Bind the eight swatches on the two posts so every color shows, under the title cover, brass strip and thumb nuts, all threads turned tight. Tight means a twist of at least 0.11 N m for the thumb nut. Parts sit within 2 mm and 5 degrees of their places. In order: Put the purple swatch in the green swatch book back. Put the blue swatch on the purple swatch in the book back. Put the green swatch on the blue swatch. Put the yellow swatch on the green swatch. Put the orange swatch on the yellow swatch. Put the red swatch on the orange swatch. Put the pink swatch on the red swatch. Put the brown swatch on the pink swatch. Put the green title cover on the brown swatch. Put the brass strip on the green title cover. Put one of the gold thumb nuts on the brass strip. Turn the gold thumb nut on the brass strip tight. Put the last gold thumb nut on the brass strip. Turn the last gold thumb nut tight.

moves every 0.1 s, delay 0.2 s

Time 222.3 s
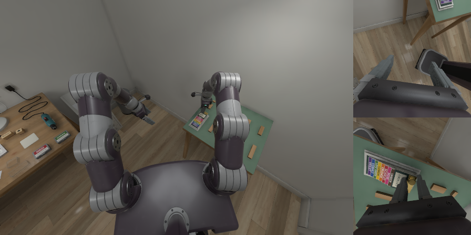C556 R550678389500600500502500600027e547574338 L458666362543590508538490408094e440558315

R500499499500445500500
R499499499500446500500
R499499499500445500500
R500499499500446500500
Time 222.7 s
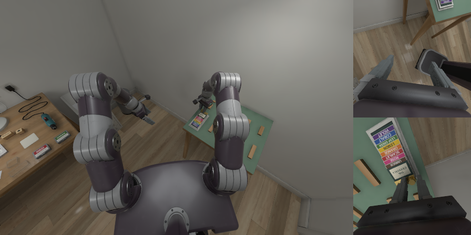C556 R550678389500600500429500570027e547574337 L458666362543590508538490408094e440558315

R500499498500445500500
R500499499499446500500
R500499499499446500500
R500499499500446500500
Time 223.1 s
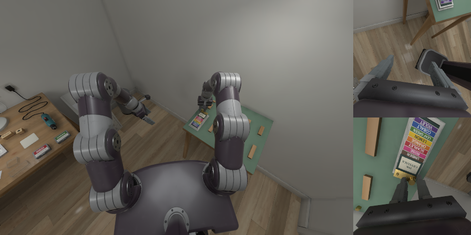C556 R550678389500600500400500507027e547574337 L458666362543590508538490408094e440558315

R500499499500446501500
R500499499500445500500e500499503 Le500501500
R500499499500445500500
R500500499500446500500
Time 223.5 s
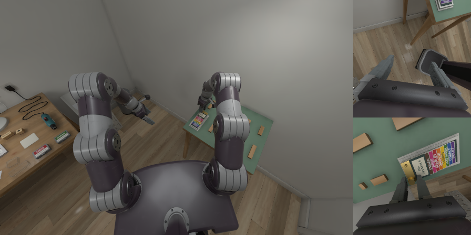C556 R550678389500600500425500434027e547574337 L458666362543590508538490408094e440558315

R500499499500446500500
R500499499500446500500
R500499499500446500500
R500499499500445500500
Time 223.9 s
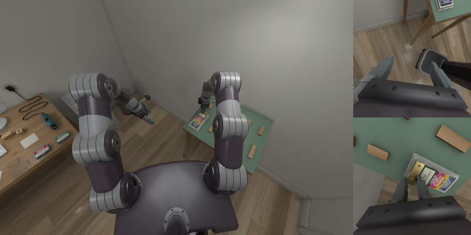C556 R550678389500600500505500400027e547574338 L458666362543590508538490408094e440559315

R500499499500446501500
R500499499500446501500
R500499499500449500500
R500499499500468500500
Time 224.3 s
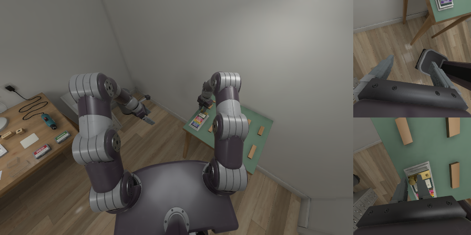C556 R550679389500600500575500434027e547574338 L458666362543590508538490408094e440559315

R500499499500488500500
hold
hold
R499499499500501500483
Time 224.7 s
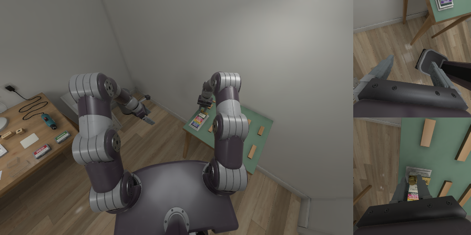C556 R550679389500600500595500468027e547574338 L458666362543590508538490408094e440559315

hold
hold
hold
R500499499500504500500
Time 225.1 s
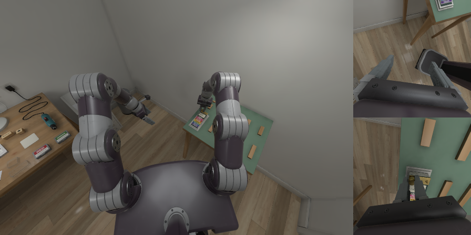C556 R550679389500600500595500467017e547574338 L458666362543590508538490408094e440559315

R500499499500522500500
R500499499501542500500
R500499499501552499500
R500499499500554499500
R500499499500554500500
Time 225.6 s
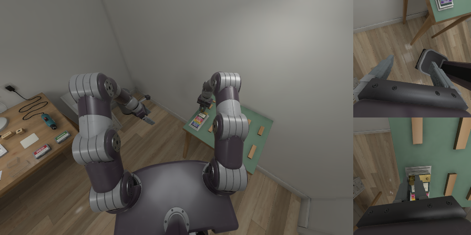C556 R550679389500600500579500439017e547574338 L458666362543590508538490408094e440559315

R500499499500554500500
R500499499500554500500
R500499499500554500500
R500499499500555500500
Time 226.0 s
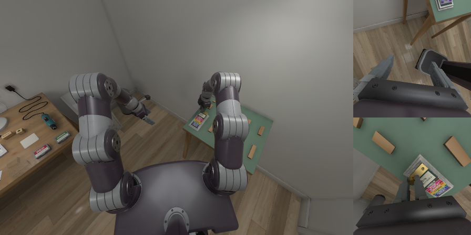C556 R550679389500600500512500401017e547574338 L458666362543590508538490408094e440559315

R500499499500554500500
R500499499500554500500
R500499499500555500500
R500499499500555500500
